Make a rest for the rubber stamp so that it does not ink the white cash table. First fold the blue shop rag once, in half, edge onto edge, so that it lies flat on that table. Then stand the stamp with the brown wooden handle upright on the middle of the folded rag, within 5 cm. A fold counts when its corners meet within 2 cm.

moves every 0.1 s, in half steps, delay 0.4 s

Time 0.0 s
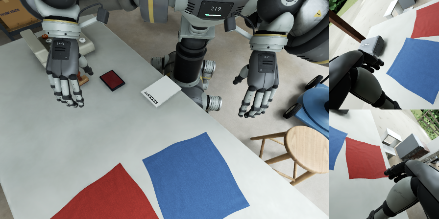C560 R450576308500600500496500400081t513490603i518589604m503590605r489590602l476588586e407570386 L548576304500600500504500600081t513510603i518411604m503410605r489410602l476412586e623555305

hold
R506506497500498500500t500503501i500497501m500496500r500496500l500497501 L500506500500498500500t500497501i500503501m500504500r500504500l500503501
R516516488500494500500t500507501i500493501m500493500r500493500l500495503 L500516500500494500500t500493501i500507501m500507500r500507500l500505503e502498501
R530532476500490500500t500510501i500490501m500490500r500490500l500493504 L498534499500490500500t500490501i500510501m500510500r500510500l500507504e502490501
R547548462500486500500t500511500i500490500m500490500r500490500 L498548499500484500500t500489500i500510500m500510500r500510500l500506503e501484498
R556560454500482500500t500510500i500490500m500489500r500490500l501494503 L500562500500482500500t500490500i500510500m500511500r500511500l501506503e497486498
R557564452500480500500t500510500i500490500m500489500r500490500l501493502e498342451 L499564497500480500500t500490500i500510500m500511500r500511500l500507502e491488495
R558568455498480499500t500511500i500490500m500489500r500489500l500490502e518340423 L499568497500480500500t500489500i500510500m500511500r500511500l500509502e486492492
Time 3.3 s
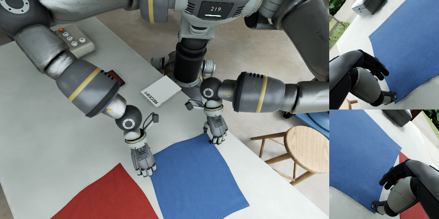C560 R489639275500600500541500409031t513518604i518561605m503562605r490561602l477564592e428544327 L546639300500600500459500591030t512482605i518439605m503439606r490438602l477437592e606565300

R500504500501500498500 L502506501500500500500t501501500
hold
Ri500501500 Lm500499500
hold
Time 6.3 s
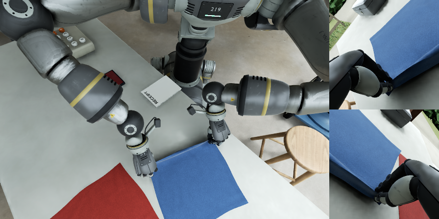C560 R491637271501600500541500409000t513530606i519541605m504543606r490538603l476540591e430544325 L548637297500600500459500591000t512467605i517456606m503458605r489461603l477460591e608563301

R500502500 Lt503474488m499508496
hold
Rt503529487 Lt503475488i498516493
hold
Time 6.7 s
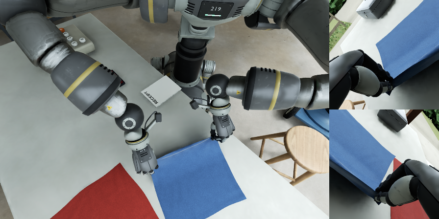C560 R492630272501600500541500409000t512531606i518542605m505543607r490538603l476540591e430537326 L548630297500600500459500591000t513466605i520457606m505457606r489461603l477460591e610558300

Rm502493496
hold
hold
hold
R501480503m500492496 L502482504505500503500
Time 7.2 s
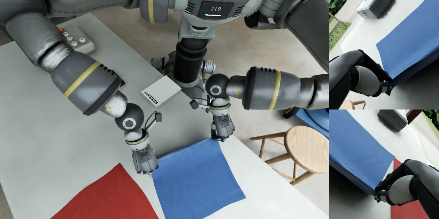C560 R492630272501600500541500409000t513533605i519543606m502540605r490538603l476540591e430537326 L548630297500600500459500591000t511466605i517456606m502458605r490461603l477460591e610558300

R504458505 L504458505512500507500
R509428508 L510430506518500508500e545450514
R512412511 L511412509525500509500e554440519
R511402513 L512400507528500511500e557440525
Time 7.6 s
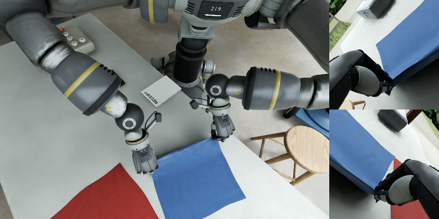C560 R492630272501600500541500409000t514533605i519544606m504541606r490538603l476540591e430537326 L548630297500600500459500591000t511466605i517456606m502458605r490461603l477460591e610558300

R509400512e500434537 L511400509530500512500e555446529
R508398509e498440540 L510400506527500513500e548448529
R507398508e497448542 L507400504525500512500e538454526
R506398506499500502500e495458541 L505400503524502511500e528458523
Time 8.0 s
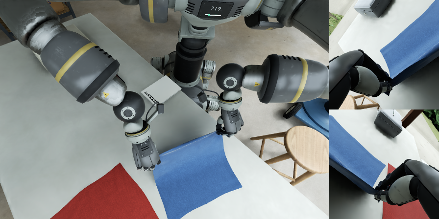C560 R494617273501600500541500409000t514533605i519544606m503540605r490538603l476540591e430526330 L550617299494599512459487590000t511466605i517456606m502458605r490461603l477460591e618549303

R505402503e496464539 L504402500525502509500e520462521
R502418504 L504418500520500509500
R503440499 L503440499513500505500
R508480486 L507480488503500499500
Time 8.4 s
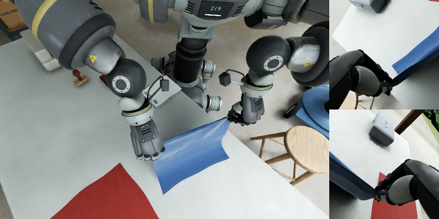C560 R495595276501600500541500409000t513533605i519544606m503540605r490538603l476540591e430512338 L551595301485594531461465585000t511466605i517456606m502458606r490461603l477460591e628538309

R512516470497500498500 L511516472490500494500
R517542457493500496500e514526455 L519542458478500490500
R523550447491500495500e510546446 L524550449470500488500e500506500
R525556443489500496500e510558441 L524552445468500487500e502516497
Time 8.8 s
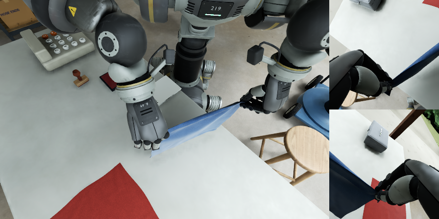C560 R496577277500600499541499409000t513533605i519544606m503540605r490538603l476540591e430506345 L552577301480587544465452580000t511466605i517456606m502458606r490461603l477460591e632531313

R526558441489500496500e509568443 L525556443468500487500e501524494
R527556440490500494500e513566448 L527556444469500485500
R525556440490500494500 L525554448469500485500
R525556443489500496500 L523554447468500487500
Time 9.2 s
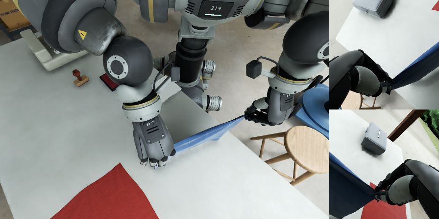C560 R500584268502600495541495409000t513533605i519544606m503540605r490538603l476540591e433510337 L556584293486594532462465586000t511466605i517456606m502458606r490461603l477460591e632533313

R525558443489500496500 L524560445468500487500
R525558440489500496500 L525560443468500487500
R524554442490500494500 L523554447468500487500
R523546451490500494500 L522548453472500489500
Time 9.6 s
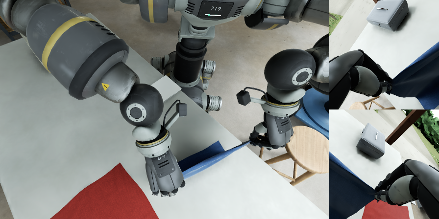C560 R506596255505599488541487410000t513533605i519544606m503540605r490538603l476540591e436523325 L562595280496599510460490591000t511466605i517456606m502458606r490461603l477460591e632537312

R516542463 L517544466478500490500e487522490
R500540496502502501500 L501540498493500496500
R485538531509502505500 L485538531507500504500
R474544559514500508500 L476544558517500507500
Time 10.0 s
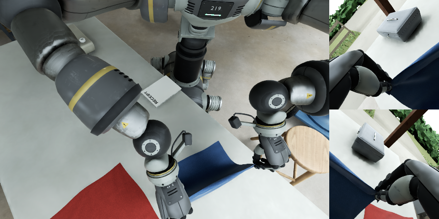C560 R511608242509598480540479411000t513534605i519544606m503540605r490538603l476540591e443536316 L567608267506599487460514590000t511466605i517456606m502458606r490461603l477460591e630545310

R471554568520500509500 L471554568520500509500e486530492
R468558569522500510500 L468558569520500509500e483534490
R471554564520500509500 L471554564520500509500e483534493
R476540551515500506500 L478540552517500507500
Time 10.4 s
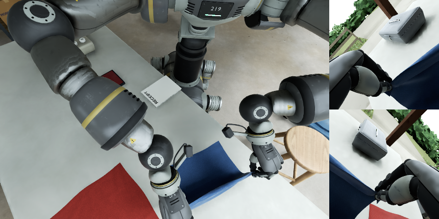C560 R512617241508598481540479411000t513534605i519544606m503540605r490538603l476540591e444542314 L568617266508598481460521589000t511466605i517456606m502458606r490461603l477460591e628550308

R485526535511500504500 L487528536511500504500
R492514518 L493514517
L497504505502500501500
hold
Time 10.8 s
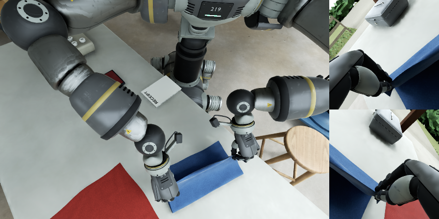C560 R505628255502600495541495409000t513534605i519544606m503540605r490538603l476540591e440543316 L561628281502600495460505591000t511466605i517456606m502458606r490461603l477460591e625557307

hold
R496506507 L498506508
R493510517 L494512515
R488516525 L490516522
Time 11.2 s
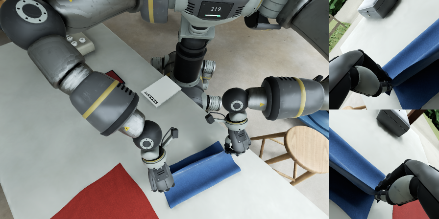C560 R503632261500600500541500409000t513534605i519544606m503540605r490538603l476540591e439543317 L559632285500600500459500591000t511466605i517456606m502458606r490461603l477460591e624560306

R491520525 L492520523
R494530519 L495528518
R497534510 L497534510e488518498
R498534503 L499534502e489514499
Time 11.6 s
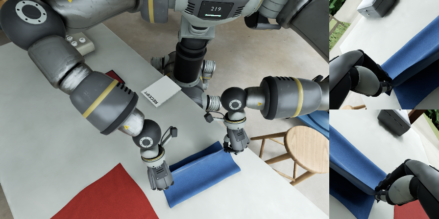C560 R503633262500600500541500409000t513534605i519544606m503540605r490538603l476540591e438544318 L558633287500600500459500591000t511466605i517456606m502458606r490461603l477460591e623561306

R498526499 L500526500
Rt501519492i497490496m501499498r499504500l499504501 Lt503484493i500510496m501503498r499496500l499496501
R500504500t500502497i499503499m500509500r499511500l499510501 L502502501t502500498i501497499m501493499r500491500l499490501
R500496500t499490499i499512500m500512500r499519501l500515501 L501496498t501511500i501489500m501487500r500485501l500484501
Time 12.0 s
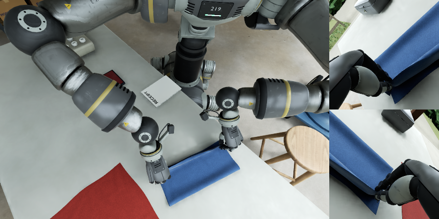C560 R501639266500600500541500409000t513534605i519544606m503540605r490538603l476540591e436549320 L557639291500600500459500591000t511466605i517456606m502458606r490461603l477460591e621565306

R500492500t499486500i500511499m501515500r500513500l501512500 L500492500t501513500i500485500m501487500r500486500
Ri499510499m501512500r501508499 L500494500t500512501i500489499r500491499l501493499
R500498500t500495500i500504499m501506500l501505499 L500496500t500505500i500497499m500497500r500495499l501496499
R500490500i500501500m500501500 L500490500
